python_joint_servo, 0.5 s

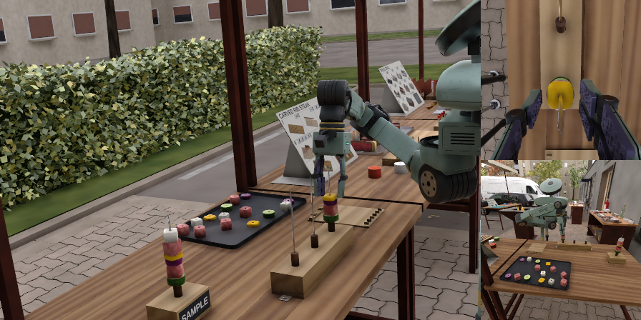R joints 42 104 -50 129 -54 98 8, 478 172 986, 0 21 -98, 100 0 0, 45. Torso joints 560. Base. Camera -79 1475 1437, 52 -82 -24, -86 -51 -9
arm.servo_j([0.738, 1.810, -0.877, 2.253, -0.944, 1.703, 0.137])
arm.gripper.move(0.045)
torso.move(0.560)
base.move(0.000, 0.000, 0.000)

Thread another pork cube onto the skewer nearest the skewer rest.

arm.servo_j([0.721, 1.871, -0.813, 2.159, -0.878, 1.757, 0.125])
